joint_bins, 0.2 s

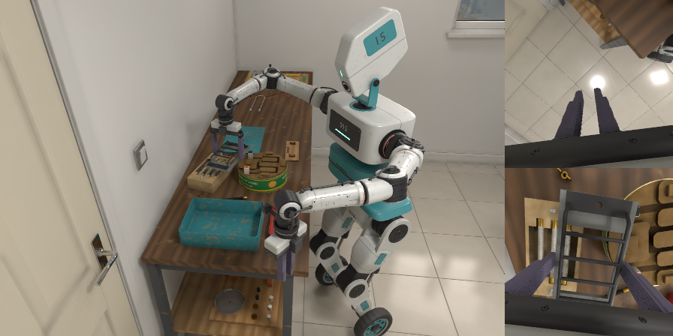R joints 112 54 -114 85 -77 85 -16, 509 -357 135, 0 0 -100, -69 72 0, 120. L joints 107 41 -111 53 106 -90 -56, 586 400 159, 0 0 -100, -91 -41 0, 21. Torso joints 344. Base. Camera 930 1078 1025, -29 -79 -54, -93 37 -3

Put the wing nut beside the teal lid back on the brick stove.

127 127 128 124 128 128 125 218 128 128 128 128 128 128 128 42 128 128 128 128
